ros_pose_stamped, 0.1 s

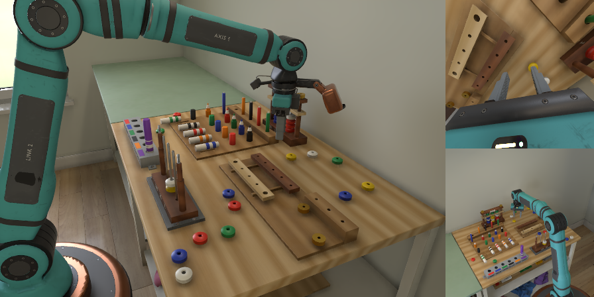R 764 -197 866, 0 0 -100, 76 65 0, 46. Base. Camera 135 -838 1258, 49 74 -45, 83 -56 -1
pose: {position: {x: 0.7635, y: -0.1971, z: 0.8659}, orientation: {x: -0.418, y: -0.908, z: 0.001, w: 0.001}}
gripper: {position: 0.0459}
base: {forward: 0.0000, left: 0.0000, turn_left: 0.000}

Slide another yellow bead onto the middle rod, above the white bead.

pose: {position: {x: 0.8057, y: -0.1998, z: 0.8343}, orientation: {x: -0.455, y: -0.890, z: 0.000, w: 0.002}}
base: {forward: -0.0001, left: 0.0001, turn_left: 0.000}
